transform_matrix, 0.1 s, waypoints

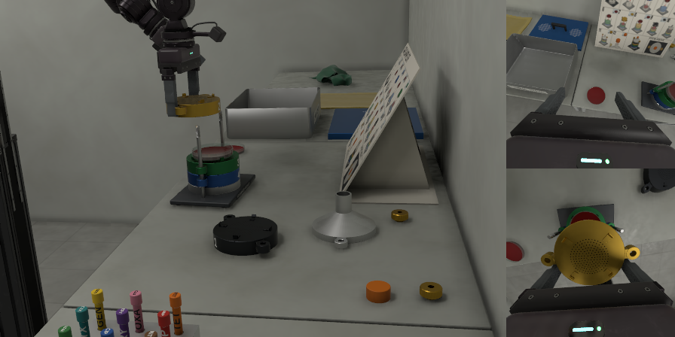R 347 -88 193, -1 -1 -100, -35 -94 1, 108. L 374 259 236, 70 -12 -71, -17 -99 0, 95. Base. Camera 402 -1350 438, 6 95 -30, 100 -8 -5
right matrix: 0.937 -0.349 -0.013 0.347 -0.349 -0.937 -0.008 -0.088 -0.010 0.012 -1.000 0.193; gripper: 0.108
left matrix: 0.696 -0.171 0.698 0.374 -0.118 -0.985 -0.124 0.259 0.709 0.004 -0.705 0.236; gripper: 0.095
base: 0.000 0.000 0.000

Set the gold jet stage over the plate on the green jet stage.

right matrix: 0.934 -0.356 -0.009 0.348 -0.356 -0.934 -0.008 -0.083 -0.006 0.010 -1.000 0.185; gripper: 0.095
left matrix: 0.695 -0.171 0.698 0.374 -0.120 -0.985 -0.123 0.259 0.709 0.002 -0.705 0.236
base: 0.000 -0.001 -0.001
